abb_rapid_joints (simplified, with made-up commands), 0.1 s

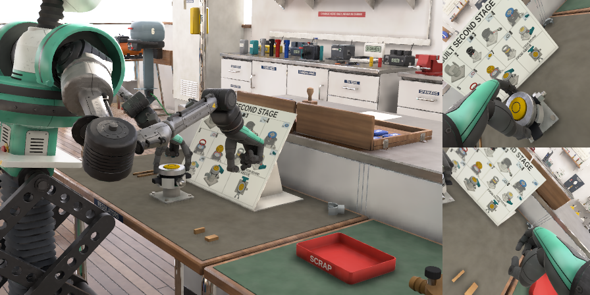R joints -27 59 34 132 62 -66 7, 399 -346 157, -1 -1 -100, 97 26 -2, 5, tips 17 32 106, 18 62 108, 7 43 74, -10 40 66, -21 39 59. L joints 85 32 -103 125 30 -81 93, 402 -2 92, 1 2 -100, -99 16 0, 80, tips 15 3 125, 23 -92 126, 7 -93 125, -10 -40 66, -21 -39 60. Torso joints 218. Base. Camera -433 -1445 545, 56 80 -23, 82 -57 1
T_ROB_R: MoveAbsJ [-26.9,58.6,33.6,132.3,62.2,-66.2,7.2], v10, fine, tool0;
T_ROB_R: g_MoveTo 5.0;
T_ROB_R: Set_thumb [17.5,32.3,106.1];
T_ROB_R: Set_index [17.9,61.5,108.0];
T_ROB_R: Set_middle [6.6,43.2,73.6];
T_ROB_R: Set_ring [-10.1,40.2,66.3];
T_ROB_R: Set_little [-21.1,39.0,59.4];
T_ROB_L: MoveAbsJ [84.7,31.6,-103.2,124.6,30.3,-81.4,92.8], v10, fine, tool0;
T_ROB_L: g_MoveTo 80.3;
T_ROB_L: Set_thumb [15.2,3.2,124.6];
T_ROB_L: Set_index [23.3,-91.5,125.8];
T_ROB_L: Set_middle [6.8,-92.7,125.4];
T_ROB_L: Set_ring [-9.6,-39.8,66.2];
T_ROB_L: Set_little [-21.4,-39.3,59.6];
Set_torso [217.8];
Set_base [0.0,0.0,0.0];

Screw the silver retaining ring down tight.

T_ROB_R: MoveAbsJ [-27.0,58.5,33.5,132.2,62.1,-66.1,7.1], v10, fine, tool0;
T_ROB_R: g_MoveTo 5.1;
T_ROB_R: Set_thumb [17.6,32.1,105.9];
T_ROB_R: Set_index [17.8,61.3,107.9];
T_ROB_R: Set_middle [6.5,43.3,73.8];
T_ROB_R: Set_ring [-10.2,40.4,65.6];
T_ROB_R: Set_little [-20.8,38.9,59.4];
T_ROB_L: MoveAbsJ [90.8,39.7,-108.1,124.9,36.0,-55.0,64.9], v400, fine, tool0;
T_ROB_L: g_MoveTo 77.8;
T_ROB_L: Set_thumb [15.1,-1.2,125.1];
T_ROB_L: Set_index [23.4,-91.7,125.8];
T_ROB_L: Set_middle [6.7,-90.1,125.4];
T_ROB_L: Set_little [-21.2,-39.4,59.7];
Set_base [-0.1,0.1,0.0];
